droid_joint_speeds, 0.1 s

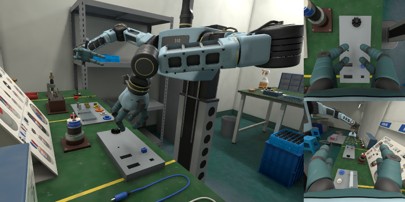R joints -40 117 12 94 23 78 138, 448 -239 288, 2 100 -7, 98 -1 20, 112, tips 19 -66 131, 19 66 131, -19 66 131, -19 -66 131. L joints 86 66 -97 108 -74 64 -145, 449 198 107, 0 -43 -90, -100 2 -1, 24, tips 18 20 131, 19 -20 131, -19 -21 131, -19 21 131. Torso joints 684. Base. Camera 680 663 323, -55 -79 -26, -83 55 6

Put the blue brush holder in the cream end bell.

[-0.02, 0.01, 0.01, -0.01, 0.01, 0.01, 0.00, 0.00, 0.000, 0.000, 0.000, 0.000, 0.000, 0.000, 0.000, 0.000, 0.000, 0.000, 0.000, 0.000, -0.14, 0.27, -0.03, 0.09, -0.03, -0.08, -0.22, 0.78, 0.000, 0.000, 0.000, 0.000, 0.000, 0.000, 0.000, 0.000, 0.000, 0.000, 0.000, 0.000, 0.000, 0.000, 0.000, 0.00]
